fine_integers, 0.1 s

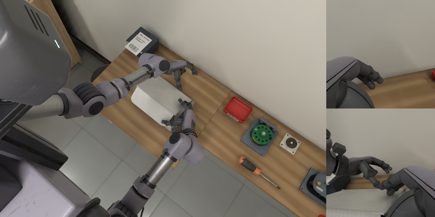R 489 -65 134, 4 79 -61, 100 -4 0, 96, tips 15 -9 123, 26 105 125, 5 106 125, -11 40 66, -27 37 59. L 673 -13 72, -2 -62 -79, -100 4 0, 90, tips 15 6 125, 25 -99 126, 5 -99 125, -11 -40 66, -27 -38 60. Base. Camera 163 -250 1132, 29 21 -93, 61 -79 1
48871,-6500,13435,-17203,-16475,-8424,9600,1546,-942,12273,2587,10493,12462,500,10583,12506,-1132,4019,6591,-2703,3749,5915,67294,-1292,7248,17995,-18645,6215,9001,1494,562,12453,2530,-9932,12565,500,-9947,12530,-1133,-4030,6578,-2710,-3789,5957,0,0,0

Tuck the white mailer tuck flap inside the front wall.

48988,-6484,13339,-17158,-16571,-8612,9146,1546,-242,12573,2587,10193,12561,500,9983,12606,-1139,3996,6560,-2726,3737,5858,67097,-1320,7248,17995,-18647,6219,9015,1505,595,12443,2548,-9857,12598,500,-9992,12530,-1141,-4003,6551,-2691,-3800,5958,-15,-10,-2
